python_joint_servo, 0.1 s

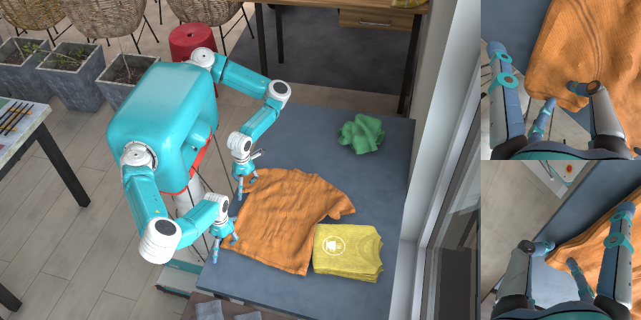R joints 85 71 -109 138 69 -60 92, 293 -269 16, 1 0 -100, 100 -6 1, 30, tips 0 -22 123, 92 0 112, 0 21 123, -91 0 113. L joints 68 18 -76 114 -113 94 112, 279 2 17, 0 -1 -100, 100 10 0, 26, tips 0 20 123, 92 0 112, 0 -20 123, -95 0 110. Torso joints 413. Base. Camera 766 -1003 1369, -30 60 -74, 94 32 -12
right.servo_j([1.479, 1.242, -1.897, 2.412, 1.196, -1.052, 1.597])
right.gripper.move(0.030)
right.move_thumb(0.000, -0.022, 0.123)
right.move_index(0.092, 0.000, 0.112)
right.move_middle(0.000, 0.021, 0.123)
right.move_ring(-0.091, 0.000, 0.113)
left.servo_j([1.189, 0.312, -1.332, 1.987, -1.968, 1.639, 1.956])
left.gripper.move(0.026)
left.move_thumb(0.000, 0.020, 0.123)
left.move_index(0.092, 0.000, 0.112)
left.move_middle(0.000, -0.020, 0.123)
left.move_ring(-0.095, 0.000, 0.110)
torso.move(0.413)
base.move(0.000, 0.000, 0.000)

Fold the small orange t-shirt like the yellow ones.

right.servo_j([1.475, 1.239, -1.898, 2.410, 1.191, -1.050, 1.599])
right.move_thumb(0.000, -0.021, 0.123)
right.move_index(0.096, 0.000, 0.108)
right.move_ring(-0.096, 0.000, 0.109)
left.servo_j([1.186, 0.311, -1.336, 1.984, -1.973, 1.636, 1.955])
left.move_thumb(0.000, 0.021, 0.123)
left.move_index(0.096, 0.000, 0.108)
left.move_ring(-0.097, 0.000, 0.108)
base.move(0.000, 0.000, -0.001)
